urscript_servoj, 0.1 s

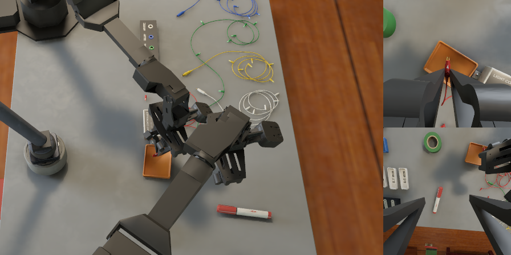R joints 41 10 79 1 93 42, 363 -203 219, -3 0 -100, 3 100 0, 66. L joints 63 50 45 14 81 72, 278 -71 55, -18 -18 -97, -19 97 -14, 7. Camera 109 -600 1243, 19 43 -88, 96 -26 9
servoj([0.7095, 0.1692, 1.3717, 0.0225, 1.6269, 0.7366]) # right
rq_move(0) # right
servoj([1.1031, 0.8675, 0.7859, 0.2481, 1.4165, 1.2509]) # left
rq_move(230) # left

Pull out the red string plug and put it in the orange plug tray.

servoj([1.1031, 0.8727, 0.7927, 0.2486, 1.4036, 1.2509]) # left
rq_move(255) # left
